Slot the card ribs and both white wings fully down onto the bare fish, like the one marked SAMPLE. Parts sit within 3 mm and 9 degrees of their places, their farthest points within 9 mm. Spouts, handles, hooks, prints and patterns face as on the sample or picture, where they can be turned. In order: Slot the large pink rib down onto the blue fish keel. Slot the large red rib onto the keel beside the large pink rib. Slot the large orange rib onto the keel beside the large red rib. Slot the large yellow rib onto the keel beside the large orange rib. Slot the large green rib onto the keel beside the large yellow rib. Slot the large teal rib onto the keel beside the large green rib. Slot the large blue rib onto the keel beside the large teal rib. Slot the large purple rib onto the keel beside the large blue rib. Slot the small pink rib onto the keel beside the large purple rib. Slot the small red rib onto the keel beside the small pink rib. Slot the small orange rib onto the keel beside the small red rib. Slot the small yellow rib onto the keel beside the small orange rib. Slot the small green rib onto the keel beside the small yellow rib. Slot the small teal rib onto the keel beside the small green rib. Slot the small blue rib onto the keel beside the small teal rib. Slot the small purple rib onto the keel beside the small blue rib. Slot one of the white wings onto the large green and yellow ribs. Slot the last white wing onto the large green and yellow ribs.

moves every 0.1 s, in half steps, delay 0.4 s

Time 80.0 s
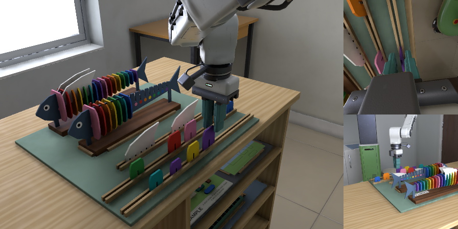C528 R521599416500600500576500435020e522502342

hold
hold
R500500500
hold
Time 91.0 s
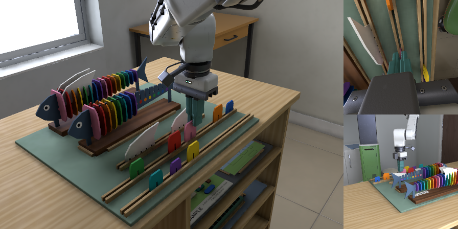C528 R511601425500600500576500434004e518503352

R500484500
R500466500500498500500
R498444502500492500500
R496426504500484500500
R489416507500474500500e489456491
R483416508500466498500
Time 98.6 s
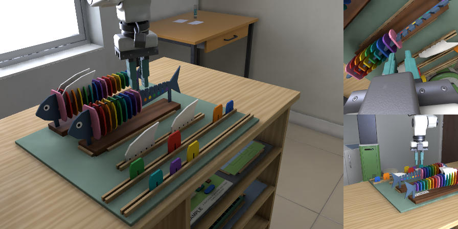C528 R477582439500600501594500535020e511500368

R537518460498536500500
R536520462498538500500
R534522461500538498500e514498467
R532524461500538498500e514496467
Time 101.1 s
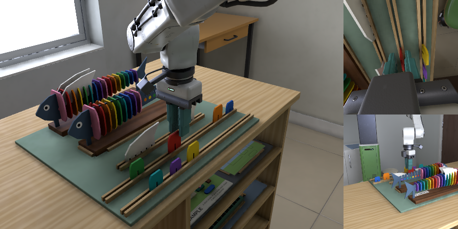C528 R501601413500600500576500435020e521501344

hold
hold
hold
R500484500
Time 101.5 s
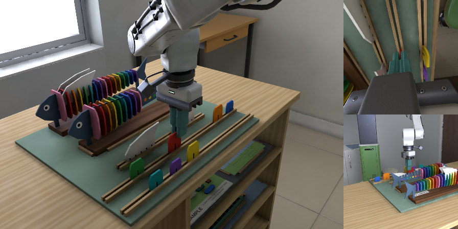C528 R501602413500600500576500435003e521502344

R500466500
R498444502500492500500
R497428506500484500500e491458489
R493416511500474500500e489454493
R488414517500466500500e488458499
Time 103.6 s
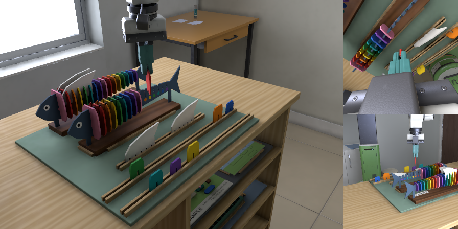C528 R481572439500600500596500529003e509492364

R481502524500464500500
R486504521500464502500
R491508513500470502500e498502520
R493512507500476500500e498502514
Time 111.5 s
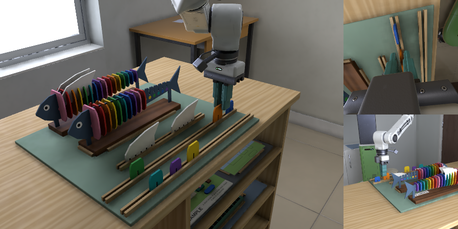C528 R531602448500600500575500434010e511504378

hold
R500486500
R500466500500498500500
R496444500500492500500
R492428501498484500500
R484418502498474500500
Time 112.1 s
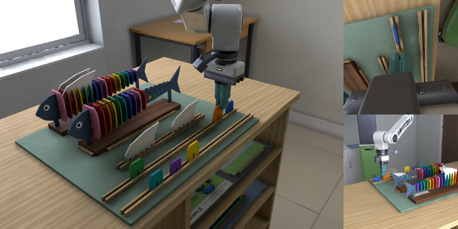C528 R531602448500600500575500434003e511504378

R475422503500466500500
R467442505500462500500
R459462506500462500500e497484490
R451480507500462500500e499492492
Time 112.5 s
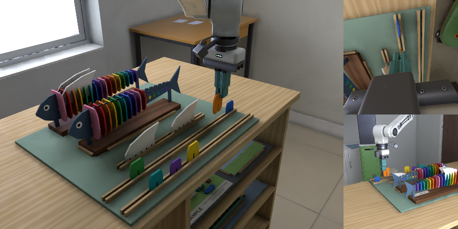C528 R530591448500600500579500439003e509499376

R447492506500464500500e501500494
R445498506500464500500e500502498
R441498508500462500500e500502500
R439496507502462500500e500500502
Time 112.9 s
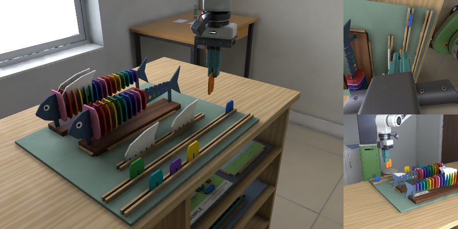C528 R524578449500600500593500463003e508493372

R439498507500464500500e500500504
R439496507500464502500e501506508
R441496508500462502500e501508510
R441496508500462500500e499502512
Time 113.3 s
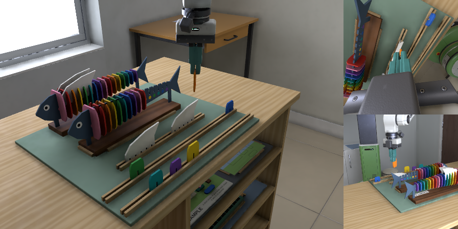C528 R511577450500600500600500490003e508494372

R441498508500462500500
R441496508500462502500
R445496506500464502500
R449496507502464500500
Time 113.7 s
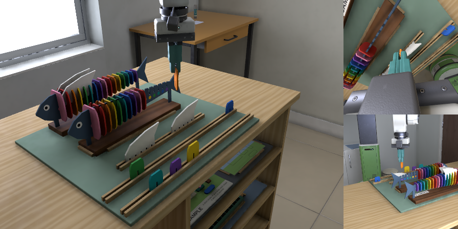C528 R498576452500600500598500518003e508494373

R453498505502462500500
R461498504500462502500
R472498503500464502500e496496516
R480498502500470500500
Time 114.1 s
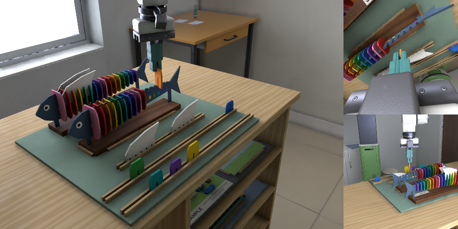C528 R485576454500600499589500545003e508495377

R488498503500478500500
R494498501500488500500
R498498500500496500500
hold
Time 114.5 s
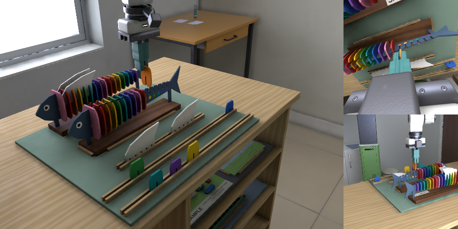C528 R477575454500600500575500566003e507496381

R502500500
hold
hold
hold
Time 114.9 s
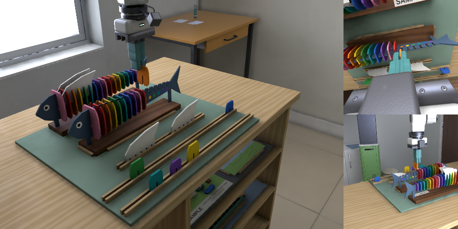C528 R475575455500600500565500576003e507496382

R500506500
R500512500
R500518500
R500522498
R500524498502500500500
R500526500
R500528500500500500500
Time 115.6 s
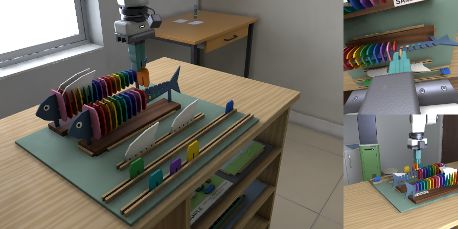C528 R475577455500600500566500576003e508496382

R500530500
R500530498
R500530498
R500530498e503510508
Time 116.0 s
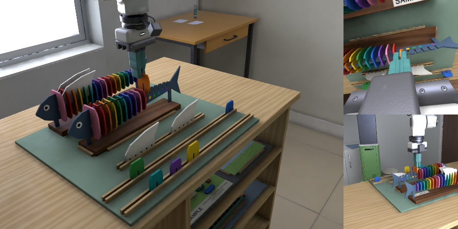C528 R475581455500600501566499576003e509499383

R502528500
R502522500
R500516500
R500510498
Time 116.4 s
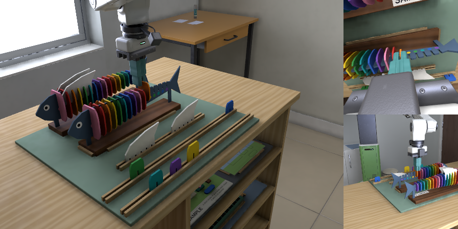C528 R475587455501600501565499576003e510503384

hold
hold
hold
hold
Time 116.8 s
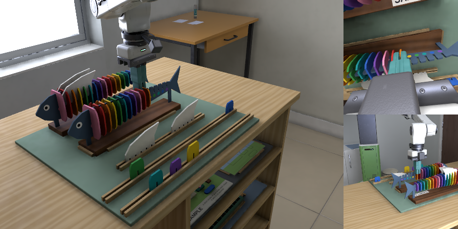C528 R475591455501600500566499576003e510504385

R502504500
R502500500500500500510
R502500500500500500507
hold
R502500500
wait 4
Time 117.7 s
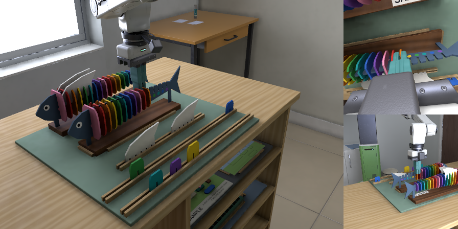C528 R475591455500600500566500576003e510504385

R500484500
R500470500
R502462496500506500500
R505462492500514500510
R509474487500524500500
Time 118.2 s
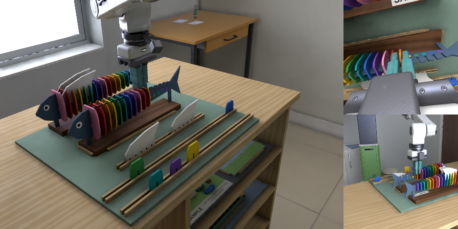C528 R475591455501600500566499576010e510504385

R514488479500532500500e497486474
R523498470500538500500e500490464
R526500463500538500500e503492456
R531500455500538500500
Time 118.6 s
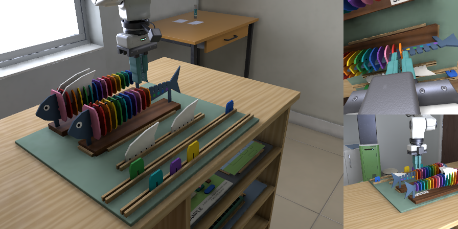C528 R476583454500600500571500571010e509501382

R533500451500538500500
R538500448500538500500
R538502448500538500500
R540506446498538500500
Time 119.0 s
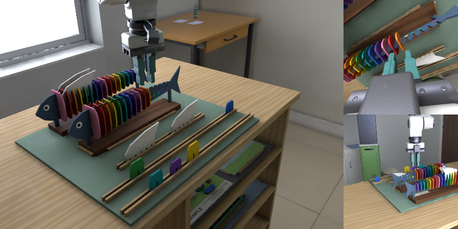C528 R481583447500600500587500548020e509498375

R540510446498536498500e514488449
R538516446500536498500
R538518444500538500500
R540522446500538500500
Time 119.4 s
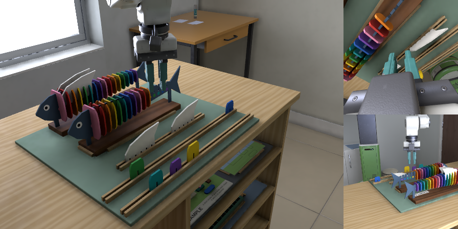C528 R489583436500600501598500521020e511497362

R540524446500538500500
R538526448500538500500
R536524448498538500500e518492464
R533524453500536500500e515490469
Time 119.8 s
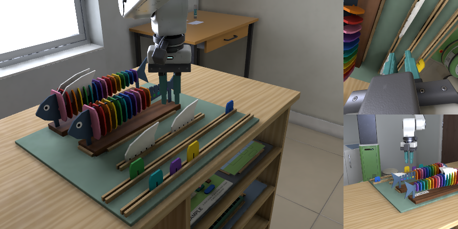C528 R498586424500600500600500493020e515496351

R531522457500536500500
R526518465500538500500
R519516470500536500500
R514512479500530500500
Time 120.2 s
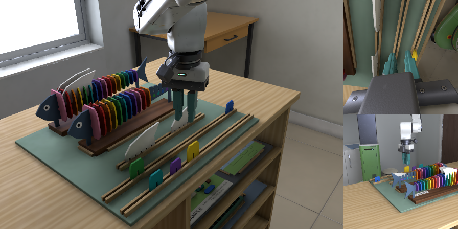C528 R506592412500600500594500465020e520495341

R507506487498524500500
R503502494498514500500
hold
hold
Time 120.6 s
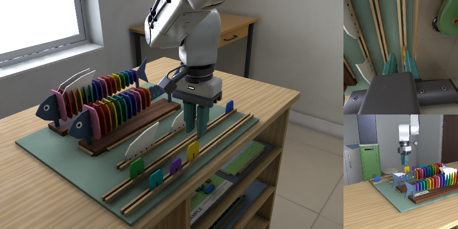C528 R511596405500600500581501441020e523494336

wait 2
R502508500
R502518500
R500524500
R500524500500500500480
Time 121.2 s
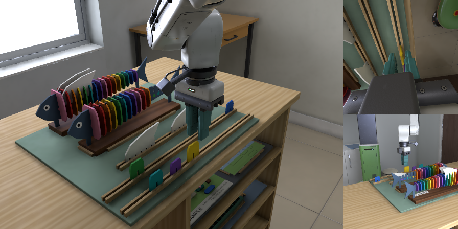C528 R511597404500600500575500434020e523492336

R500518500
R500510500
R500504500
hold
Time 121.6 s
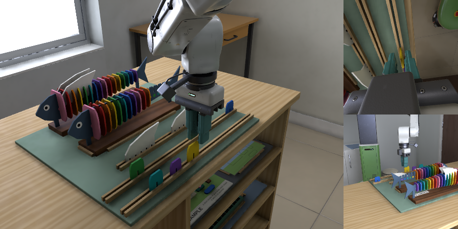C528 R511600404500600500576500435020e523495337

hold
hold
hold
hold
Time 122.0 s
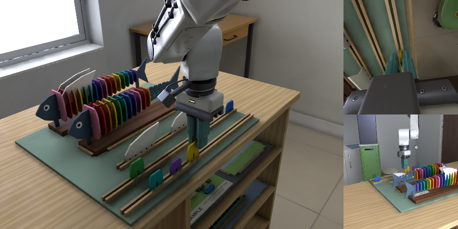C528 R512603404500600500576500435008e523497337

R500484500
R500466502500498500500
R498444504500492500500
R495428508500484500500
R490416515500474500500
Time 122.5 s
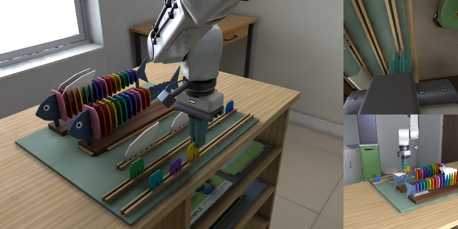C528 R512603404500600500576500435003e523497337

R485416523500466498500e488456503
R480424534500464498500e482466516
R475438542500462500500
R471462547500462500500
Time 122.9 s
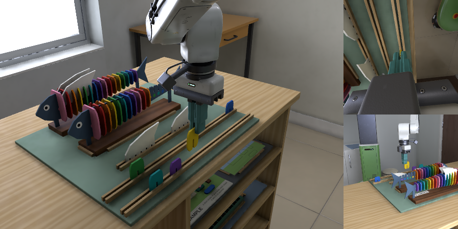C528 R511592405499600500579500439003e523490335

R468484551500462500500
R466496555500464500500
R466500557500464500500
R465500559500462500500
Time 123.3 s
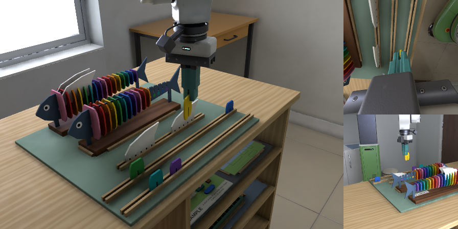C528 R507575412500600500593500462003e519483337

R465500559500462502500e478510556
R466500557500464502500e480508556
R464498556500464502500e482508556
R466500557500462500500e484508559
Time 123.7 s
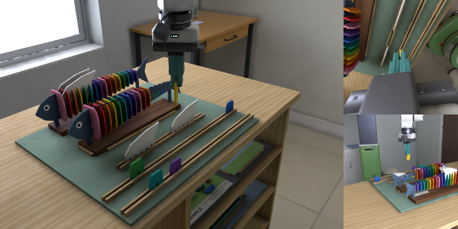C528 R499573423501600500599499490003e514487347

R466500557500462500500e488512555
R466500555500462500500e490512557
R468500555500464502500e492508555
R470498551500464502500e492504555
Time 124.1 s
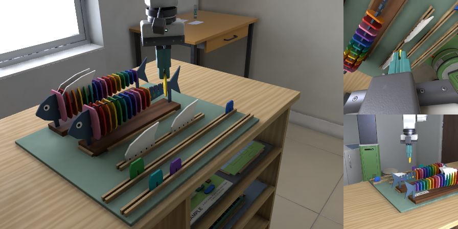C528 R492573436500600499598500518003e510489360

R473500545502462500500
R476502536502462500500
R481506528500464502500
R488512521500470502500
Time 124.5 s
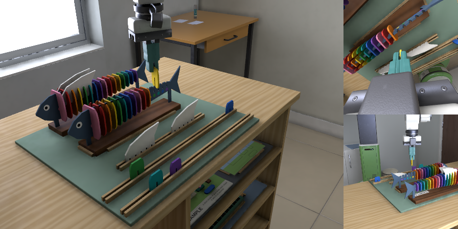C528 R484574448501600499589500545003e507491373

R493516513500478500500
R497510506500488500500
R500502502
hold
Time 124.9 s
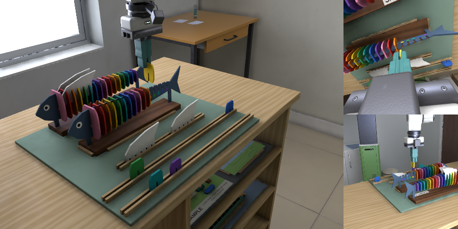C528 R479574456500600500573500568003e507493382

hold
hold
R500506498
R500514498
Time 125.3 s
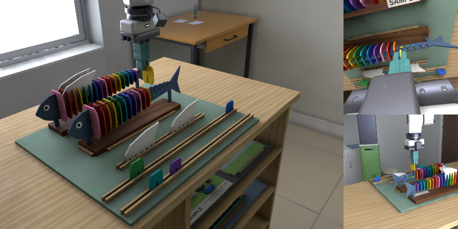C528 R478577458500600500565500576003e507495385

R500520500502500498500
R500522500
R500528500500500500500
R502534500e503510512
R500538500e505514509
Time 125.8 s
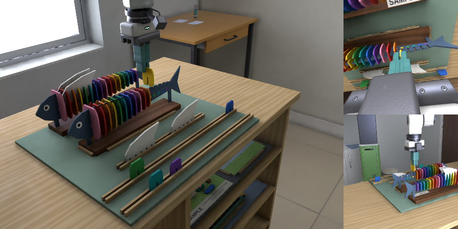C528 R478579458501600500566500575003e507496385

R500538498e507520507
R500534498
R502530498
R500522500
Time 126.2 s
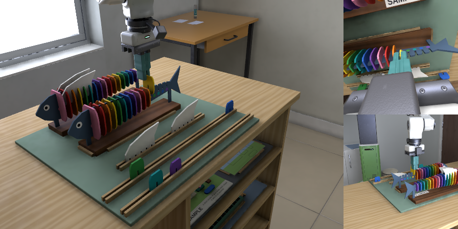C528 R478585458501600500566499575003e508499386

R500516500
R500510500
hold
hold
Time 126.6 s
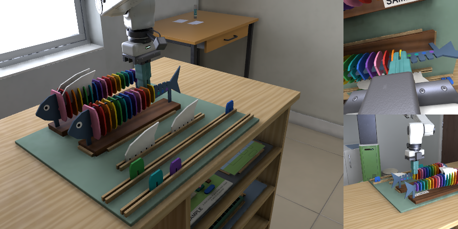C528 R478591458501600500566499575003e509502388

hold
hold
R502504500
R502500500500500502510
R502500500500500500507
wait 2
R500498500
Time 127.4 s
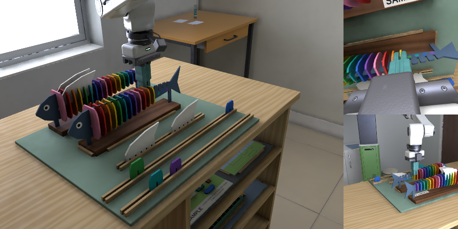C528 R478592458501600500566499575003e510503388

hold
hold
hold
hold
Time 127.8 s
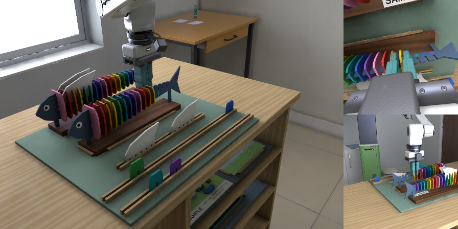C528 R478592458501600500566499575010e510503388

R500486500
R500470500
R500460500500506500500
R502462500500514500510
R502474500500524500500
R500490498500532500500e496486496
